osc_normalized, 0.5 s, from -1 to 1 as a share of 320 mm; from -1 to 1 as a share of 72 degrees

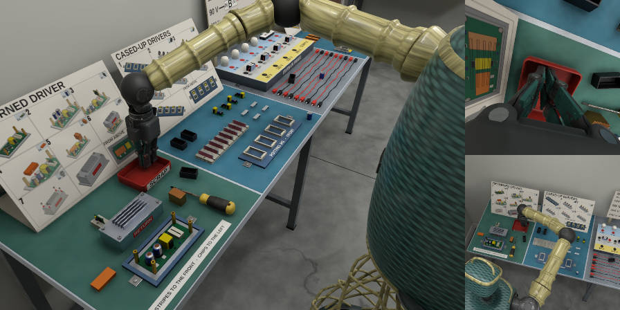R 811 32 37, -1 1 -100, -100 -1 1, 4. Base. Camera 197 647 726, 37 -69 -62, -87 -49 3

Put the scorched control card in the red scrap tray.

[0.001, -0.001, -0.002, 0.000, 0.000, 0.000, 0.64, 0.000, 0.000, 0.000]
